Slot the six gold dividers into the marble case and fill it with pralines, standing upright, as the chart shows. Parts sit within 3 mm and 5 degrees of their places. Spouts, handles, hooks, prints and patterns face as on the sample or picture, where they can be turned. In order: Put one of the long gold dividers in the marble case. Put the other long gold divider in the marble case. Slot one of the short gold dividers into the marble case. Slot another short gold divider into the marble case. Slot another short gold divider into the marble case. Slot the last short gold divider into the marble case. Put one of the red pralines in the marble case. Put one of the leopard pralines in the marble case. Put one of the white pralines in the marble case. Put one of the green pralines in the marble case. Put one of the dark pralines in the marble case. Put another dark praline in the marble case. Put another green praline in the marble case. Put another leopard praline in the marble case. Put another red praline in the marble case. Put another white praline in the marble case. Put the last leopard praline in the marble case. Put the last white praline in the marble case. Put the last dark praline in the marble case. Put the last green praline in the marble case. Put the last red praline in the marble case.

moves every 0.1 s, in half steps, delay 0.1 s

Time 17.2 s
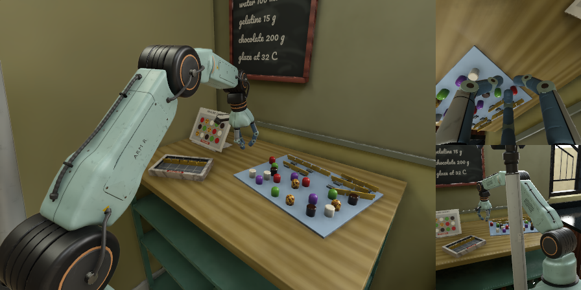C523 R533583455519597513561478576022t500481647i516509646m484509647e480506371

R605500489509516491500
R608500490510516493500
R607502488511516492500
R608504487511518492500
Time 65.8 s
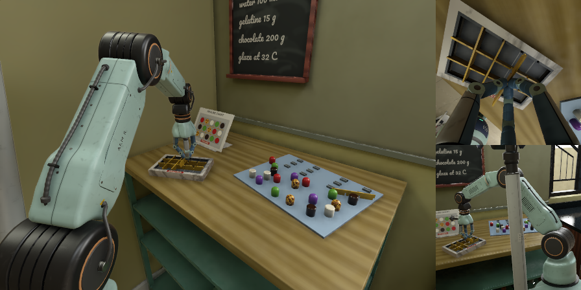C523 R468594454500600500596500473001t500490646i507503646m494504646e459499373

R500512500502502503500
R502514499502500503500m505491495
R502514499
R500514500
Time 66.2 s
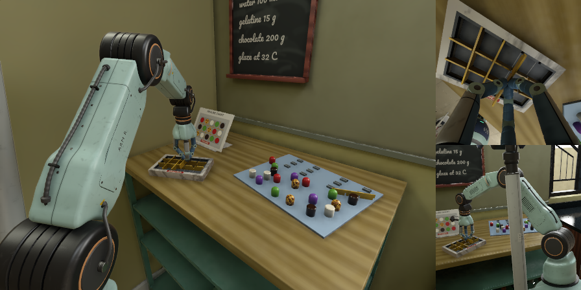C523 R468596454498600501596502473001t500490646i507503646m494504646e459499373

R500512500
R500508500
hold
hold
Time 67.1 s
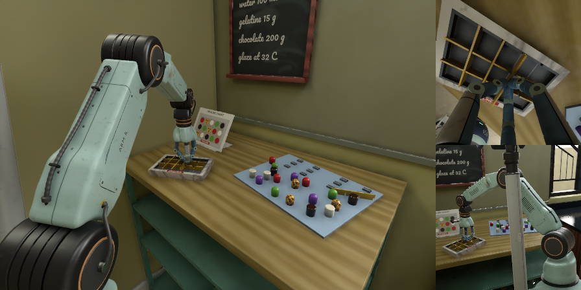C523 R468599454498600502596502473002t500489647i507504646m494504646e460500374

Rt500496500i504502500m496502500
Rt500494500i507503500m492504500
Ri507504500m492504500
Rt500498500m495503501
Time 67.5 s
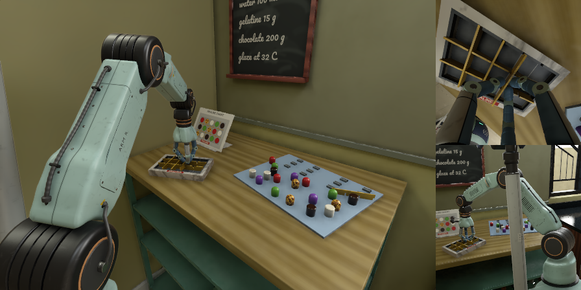C523 R468599454498600501596502473015t500483647i513507646m487507646e460500374

Ri502502501
R500494500
R500484500499500498500
R494480502
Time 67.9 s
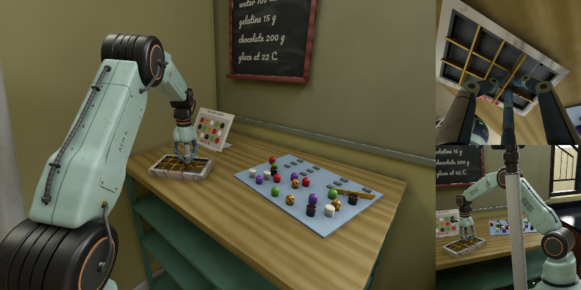C523 R468598454498600501596502473019t500483647i515509647m485509647e460499374

R486482505498500497500
R485490506
R489500505
R495508503
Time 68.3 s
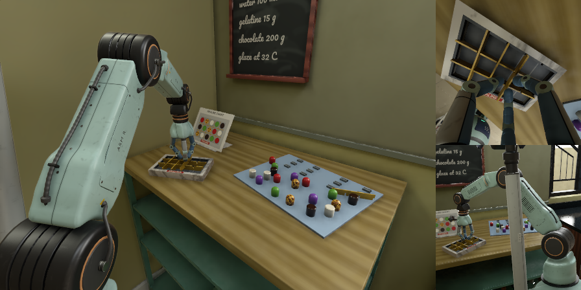C523 R465595455500600500596500473018t500483647i515509647m485509647e458499374

R500514500
R500516500
R500518500
R502514499
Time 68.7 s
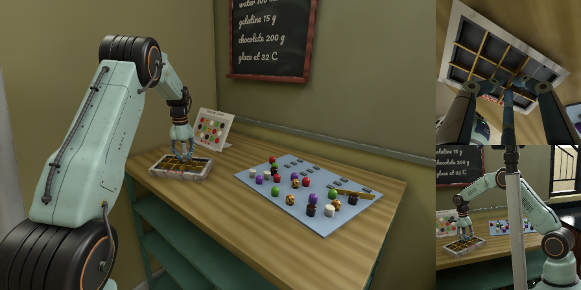C523 R465598455500600500596500473018t500483647i515509647m486509647e458500375

R502510499
R500508500
hold
hold
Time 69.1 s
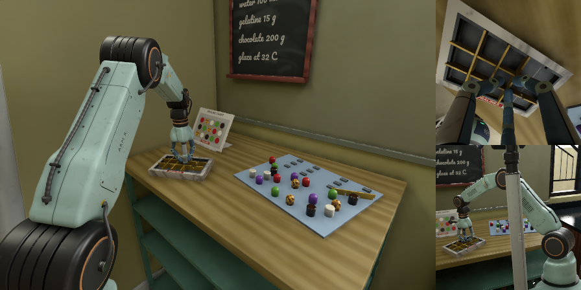C523 R465599455500600500596500473017t500483647i515508646m486508646e458500375

hold
R500492500
R503476498m499501501
R520454491502498499500m499500500
R541442481502496499500
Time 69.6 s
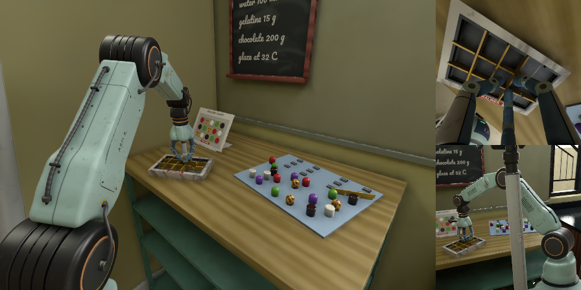C523 R465597455500600500596500473018t500483647i515509647m485509647e458500374

R565450471503494500500
R587464463502492499500
R594478460503492498500
R596488459503492498500m501500500
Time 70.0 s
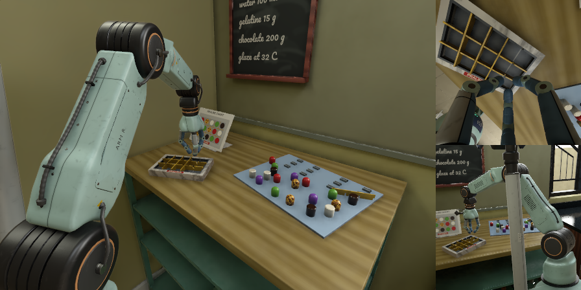C523 R479586449500600502597500477018t500483647i515509647m485508647e462494367

R596494459503492498500
R598498458503492498500
R598500458502492496500
R595500458502492496500
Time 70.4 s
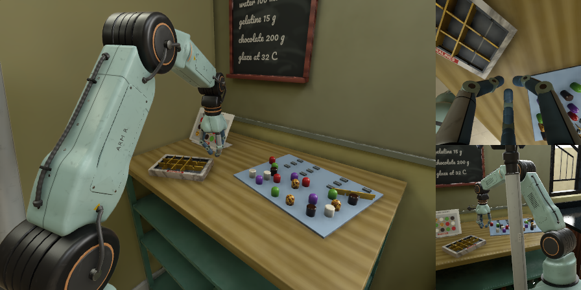C523 R500585441501600505599500483018t500483647i515509647m485508647e469492361

R598500458503492498500
R596500459503492498500
R594500460502492496500
R596500459502492496500
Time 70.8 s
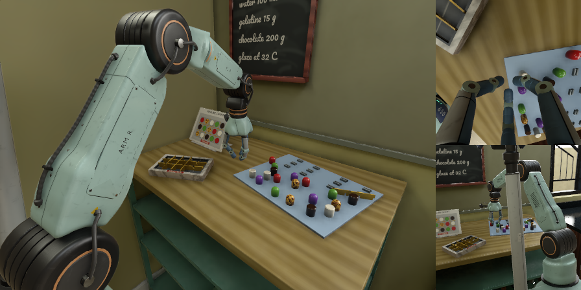C523 R521585432502600508599499489018t500483647i515509647m486508647e476492357

R598500458502492496500
R598500458503492498500
R598500458503492498500
R596500459502492496500
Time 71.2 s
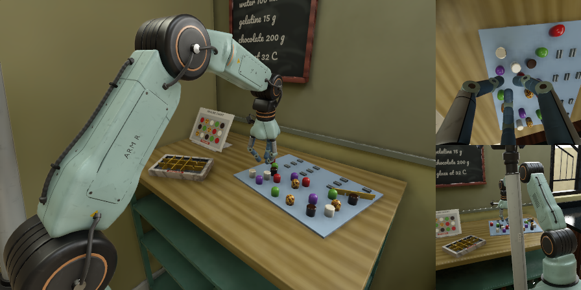C523 R543585423503599510600497495018t500483647i515509647m486508647e485495355

R596500459504492495500
R593500459504492495500
R593500459502492496500
R596500459502492496500
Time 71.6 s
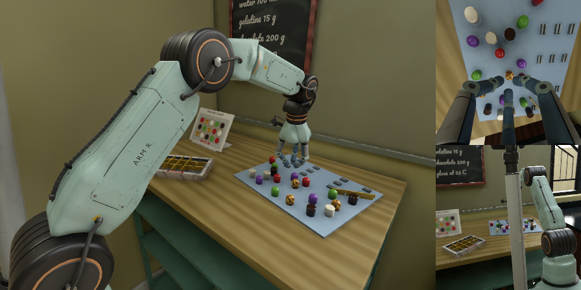C523 R564585414505599513600495502018t500483647i515509647m486508647e495501353

R596504459502492496500
R598506458503492498500
R596510459505494497500
R594518460504494495500
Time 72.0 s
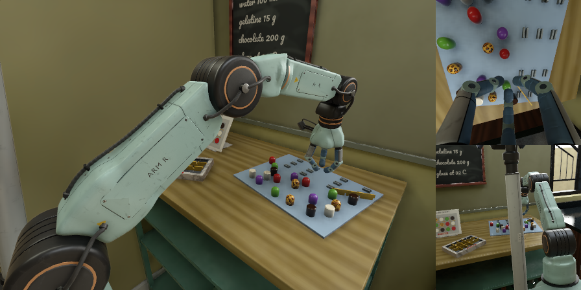C523 R585585406506599516599493508018t500483647i515509647m486508647e508513351

R583530466502492496500
R568540472502494496500
R545540483
R518532495
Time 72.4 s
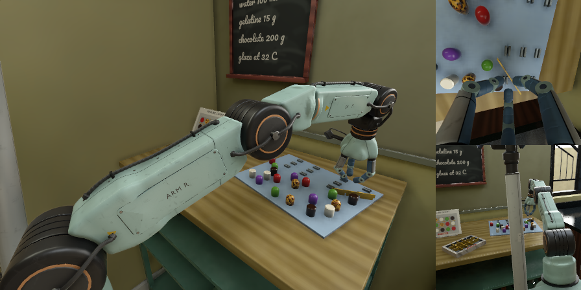C523 R604591398507598518599491513018t500483647i515509647m486508647e521533349

R504522499
R500512500
hold
hold
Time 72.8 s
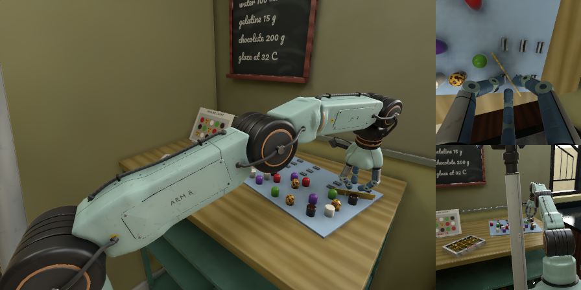C523 R606597397508598519599490512018t500483647i515509647m486508647e522537348

hold
hold
hold
R498512501498500501500
R497524502
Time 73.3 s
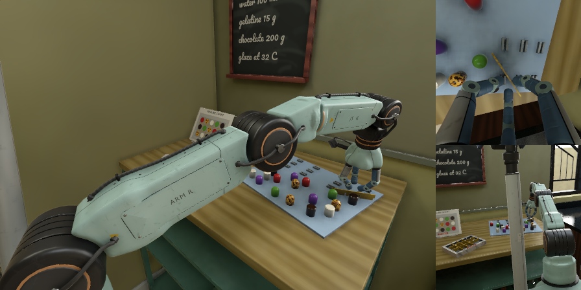C523 R606597397507598518599490513018t500483647i515509647m486508647e522537349

R500530503
R501528502
R500520500
R500510500
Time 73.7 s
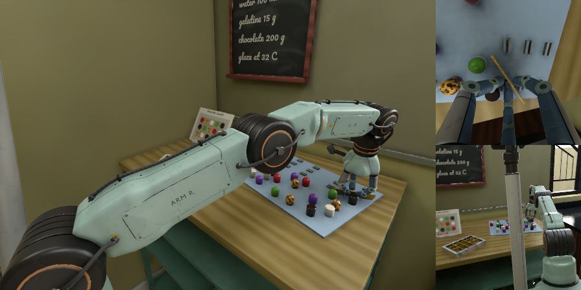C523 R606603398507598518599491513018t500483647i515509647m486508647e522538349

R500504500m499500500
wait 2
Rt500505500i495497500m503498501
hold
Rt500505500i495497500
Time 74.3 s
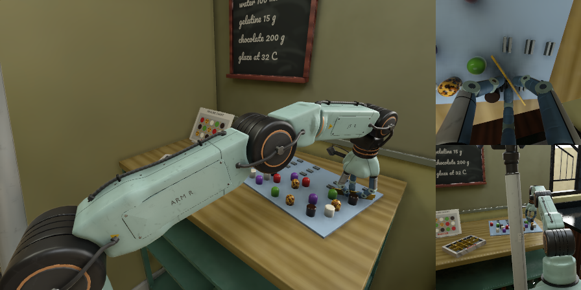C523 R606603398508598518599490512016t500484647i514508647m487508646e522537349

R498504501t500505500i495497500m503497501
Rt500505500i495497500m503497501
Rt500506499i499499499m499500500
Rt500507499
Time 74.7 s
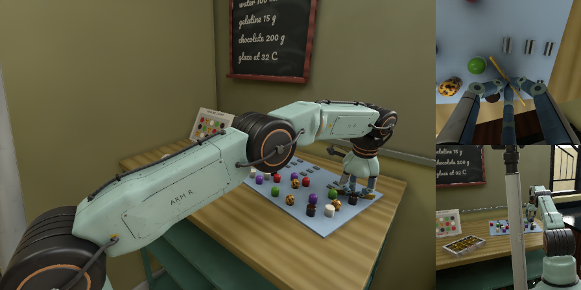C523 R606603398508598518599490512006t500489647i510506648m491506647e522537349

Rt500505497i492495495m506496497
Rt500508495i486491492m512493494
Rt500511493i481488489m516491491
R502496499t500512493i483489489m513494492
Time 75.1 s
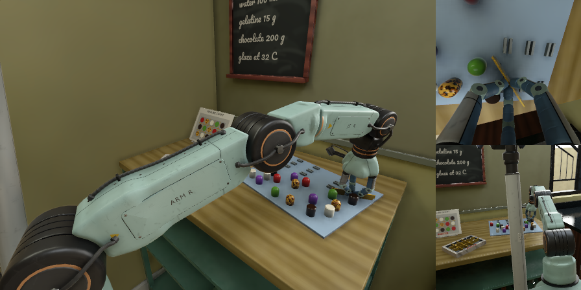C523 R605604398507598518599490513001t500492647i508506647m493503645e522537349

R502484499m513495493
R502464499t500511494i484489490
R497444500t500509495i486490492m511497495
R480432507497494500500t500508496i488491493m509498496
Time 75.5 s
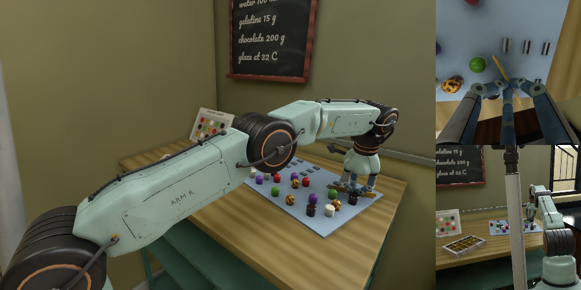C523 R606600398507598518599490513000t500492646i508505647m493502645e522537349

R453430521496482498500
R425440533495472496500m509498495
R406458540493466497500i487490492m510498495
R400476541493462497500
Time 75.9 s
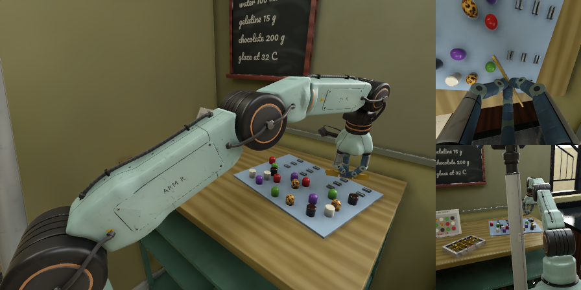C523 R597586402507598517596489524001t500492647i508505647m493503646e515523350

R399488544493462497500t500510494i486489490m512497494
R399496544493462497500t500511494i484488489m513497493
R401498543493462497500t500510494i486489490m512498494
R401500543493462497500t500508495i487490491m510499495
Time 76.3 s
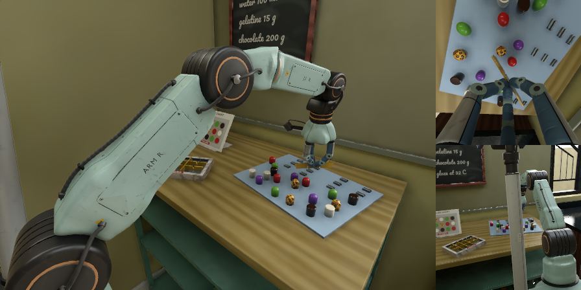C523 R571583412506599513583488554000t500492646i508505647m493503646e497503353

R401500543494464499500t500509495i486489490m511498494
R399500544494462499500t500508496i487490492m510499495
R402500542494462499500
R399500544494462499500i488490492m509500496
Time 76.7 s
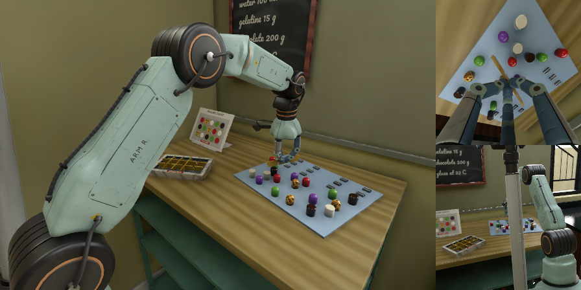C523 R552582420505599511567489573001t500492646i508505647m493503645e489498354

R399500544494462499500
R399500544493462500500
R399500544494462502500
R401500543496462501500
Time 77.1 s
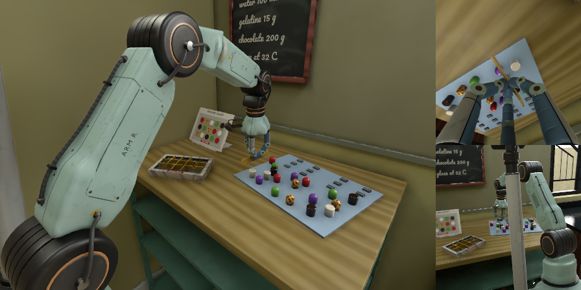C523 R530582429503600507543492590001t500492646i509505647m493503645e479493357

R401500543496462501500
R399500544496462501500
R399502544496462501500
R401506543496462501500
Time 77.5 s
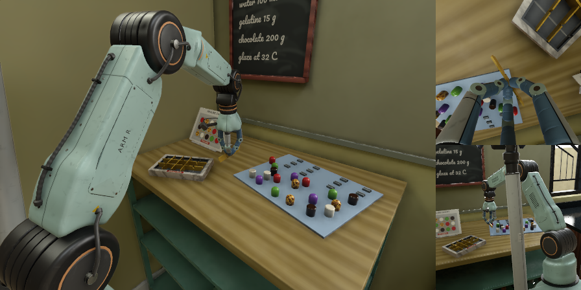C523 R505582439502600504512496599001t500492646i509505647m493503645e470492361

R401510543497462502500i487489491
R405520542495464503500
R414534538495468503500m510500496
R435542529498476501500m509500496
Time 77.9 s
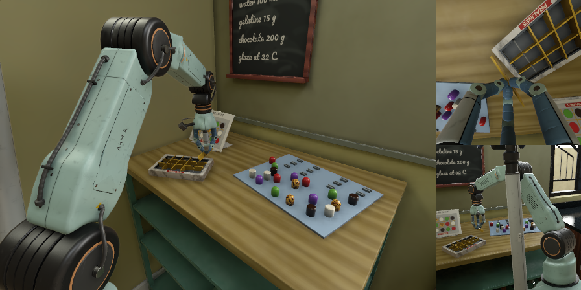C523 R486585447501600501487499599001t500492646i509504647m493503645e465494366

R466542514500486500500
R489532505
R498518501
R500508500i487488491
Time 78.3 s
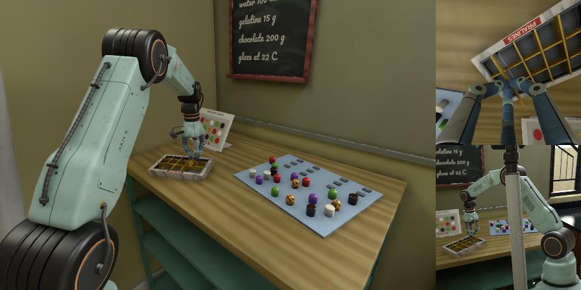C523 R477593451500600500475500597001t500492646i509504647m493503646e462498371

hold
hold
hold
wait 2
R501502502501500504500
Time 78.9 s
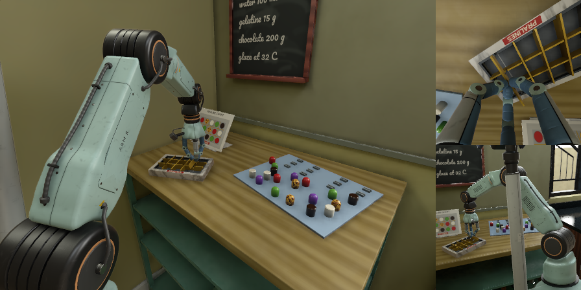C523 R477594451500600500475500597001t500492647i509504647m493503646e462498371

R501504502503498508500
R501508502504498512500t501508496i486488490m508501496
R500510500504498512500
R500510500503498508500
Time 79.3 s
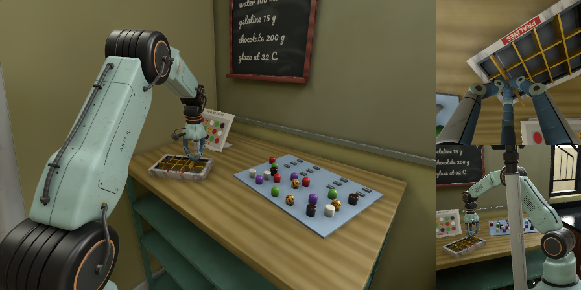C523 R477595451495600502474497597001t500492647i509504647m493503645e464498371

R501512502
R501514502501500502500
R500512500
hold
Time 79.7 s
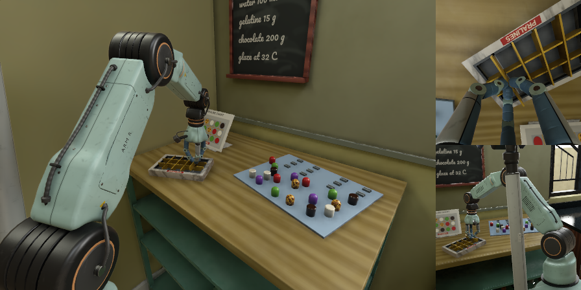C523 R477598451491600503474495596001t500492647i509504647m493503645e465499372

Rt501508496i487489491m508501497
R500502500t501509495i486488489m510500496
Rt501510495i484487488m511499495
Rt501511494i483486487m513498494
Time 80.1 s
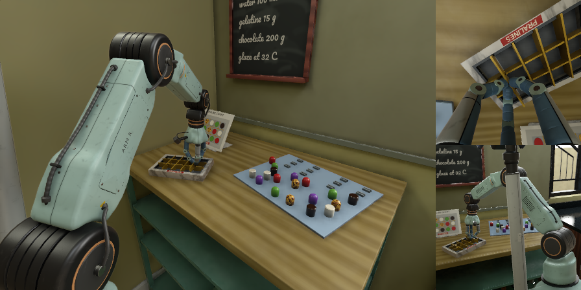C523 R477598451491600503474495596001t500492646i509504647m493503645e465499372

Rt501511494
Rt501511494m512499494
Rt501511494
Rt501508496i487489491m509499496
Rt500503499i495496498m503500499
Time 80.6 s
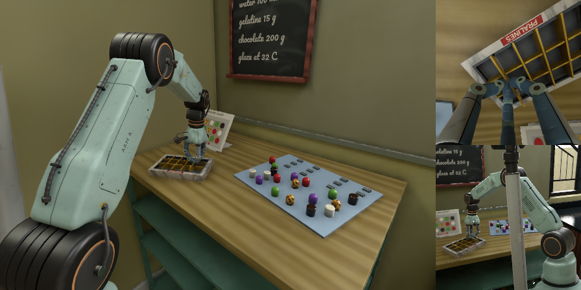C523 R477599451491600503474495596000t500492646i509504647m494503645e465499372

Rt500499500i501500500m499501500
Rt500497500i503501500m497502500
Rt500495499i504502499m496503500
Rt500492500i506504499m492505501
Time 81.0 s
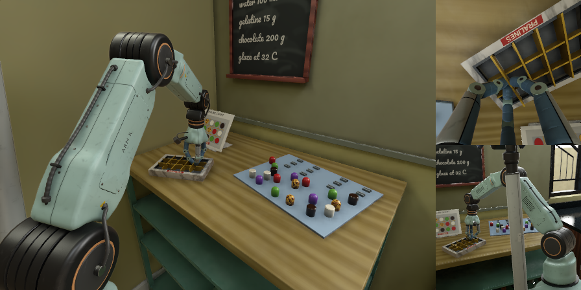C523 R477599451491600503474495596005t500489647i511505648m492503645e465499372

Rt500493500i504503499m494505501
Rt500497500i502502500m496503501
R500498500
R498490501499500496500
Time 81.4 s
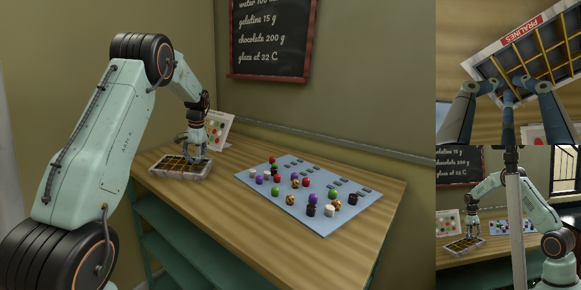C523 R477599451491600503474495596018t500483646i515508647m485508646e465499372

R497482502496502491500
R491482504495502489500
R485488506496502488500
R486496505
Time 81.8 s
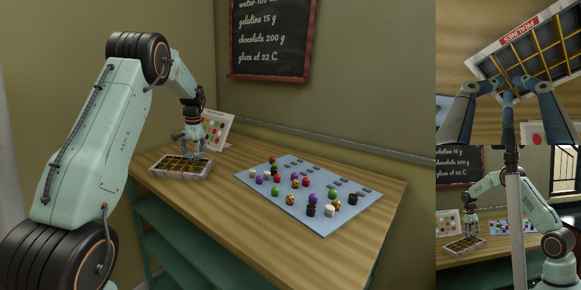C523 R475595452497600501475499597018t500483646i515508647m485508647e463499372

R492502503
R497510502
R498516501
R500516500
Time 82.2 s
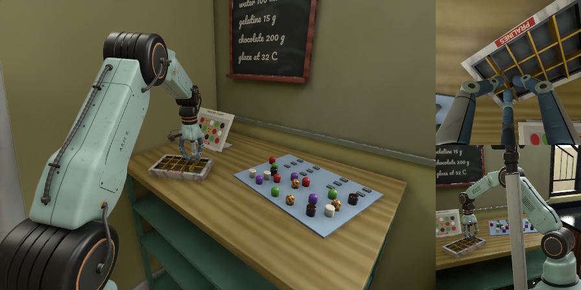C523 R474596452500600500475500597018t500483646i515508647m486507646e462499373

R503514500
R503510500
R500510500m500501500
hold
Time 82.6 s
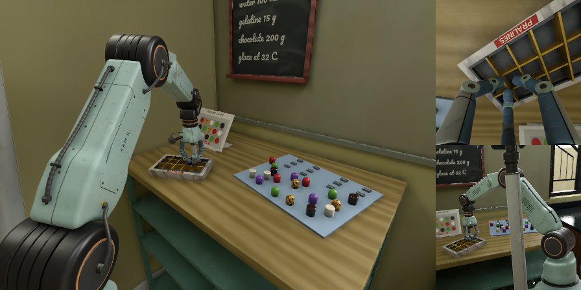C523 R474599452500600500475499597018t500483646i515508647m485508646e462500373

hold
hold
R500496500t500499501
R501488502
R510486510
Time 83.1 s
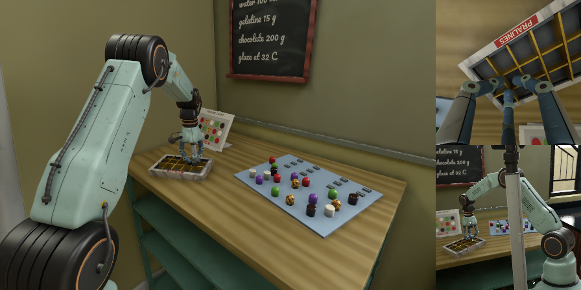C523 R474598452500600500475500597018t500483647i515508647m485509646e462500373

R518490519
R518502519
R511510512
R505512504
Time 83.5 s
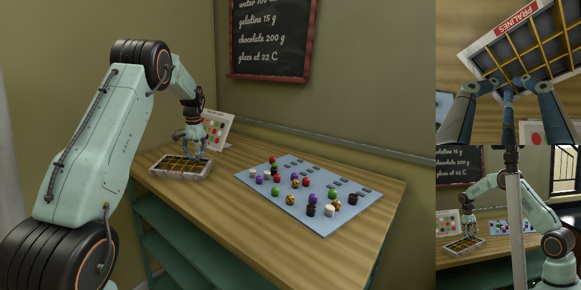C523 R477597456499600500475500597018t500482647i515508647m485509646e463502375

R501514502
R502510503
R502506503
R503504505
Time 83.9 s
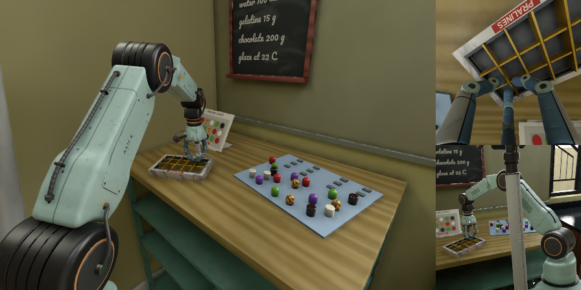C523 R478599456499600501475499597018t500482647i515508646m485509646e463503376

R502504506499500498500
Ri500502501
hold
Ri500503501
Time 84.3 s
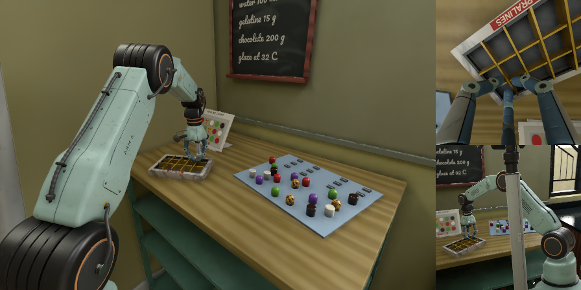C523 R478599457500600500475500597017t500482647i514507646m485509646e463504377

hold
Ri501504501
Ri501504502
R501502502t500494500i506507502m495503500
R501490502t500490500i513511502m490505501
R504476499i514512501m491505500
R522456489i509505500
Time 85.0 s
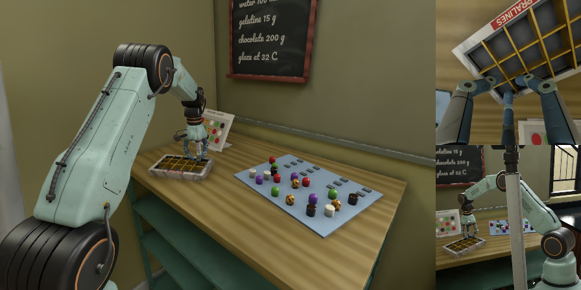C523 R478597457500600500475500597037t500474647i524516648m478513647e463503377

R544448479500502500500i501499499
R569456469500504500500i498496499
R585470464500504500500
R594482460
